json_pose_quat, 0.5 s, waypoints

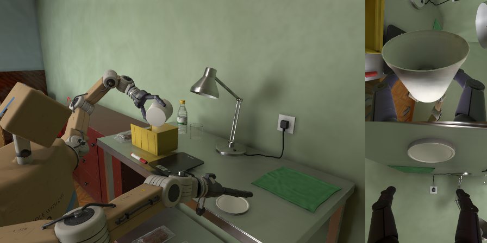R 652 118 97, 66 68 -32, -72 69 0, 126, tips 0 -74 146, 0 74 147. L 351 507 235, 76 -39 -52, 49 -19 85, 93, tips 0 57 146, 0 -53 147. Camera 544 -652 535, -6 96 -28, 100 7 1
{"right": {"position": [0.652, 0.118, 0.097], "rotation": [0.536, -0.320, 0.747, 0.228], "gripper": 0.126, "thumb": [0.000, -0.074, 0.146], "index": [0.000, 0.074, 0.147]}, "left": {"position": [0.351, 0.507, 0.235], "rotation": [0.424, 0.731, 0.477, 0.243], "gripper": 0.093, "thumb": [0.000, 0.057, 0.146], "index": [0.000, -0.053, 0.147]}}

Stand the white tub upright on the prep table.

{"right": {"position": [0.652, 0.118, 0.098], "index": [0.000, 0.075, 0.147]}, "left": {"position": [0.422, 0.425, 0.218], "rotation": [0.321, 0.805, 0.285, 0.411], "gripper": 0.078, "thumb": [0.000, 0.038, 0.146], "index": [0.000, -0.024, 0.145]}}
